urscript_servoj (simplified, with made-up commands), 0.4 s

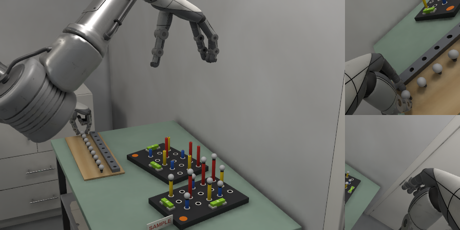R joints 65 91 -20 93 -91 96 -159, 538 -425 564, 0 0 -100, 100 0 0, 104, tips 9 -10 133, 25 112 135, 7 113 135, -11 113 131. L joints 2 82 -38 109 41 -26 40, 509 520 36, 0 0 -100, -99 16 0, 9, tips 15 -32 135, 16 -68 136, 7 -47 80, -11 -43 71. Torso joints 831. Base. Camera 148 -1282 792, 37 86 -36, 92 -40 0
right: servoj([1.1306, 1.5796, -0.3458, 1.6234, -1.5887, 1.6743, -2.7787])
right: rq_move(0)
right: set_thumb([0.009, -0.010, 0.133])
right: set_index([0.025, 0.112, 0.135])
right: set_middle([0.007, 0.113, 0.135])
right: set_ring([-0.011, 0.113, 0.131])
left: servoj([0.0313, 1.4241, -0.6656, 1.8943, 0.7120, -0.4534, 0.6951])
left: rq_move(233)
left: set_thumb([0.015, -0.032, 0.135])
left: set_index([0.016, -0.068, 0.136])
left: set_middle([0.007, -0.047, 0.080])
left: set_ring([-0.011, -0.043, 0.071])
set_torso([0.831])
set_base([0.000, 0.000, 0.0000])

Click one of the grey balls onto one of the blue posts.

left: rq_move(255)
left: set_thumb([0.016, -0.040, 0.133])
left: set_index([0.017, -0.060, 0.134])
left: set_middle([0.007, -0.047, 0.079])
set_base([0.000, 0.000, -0.0004])
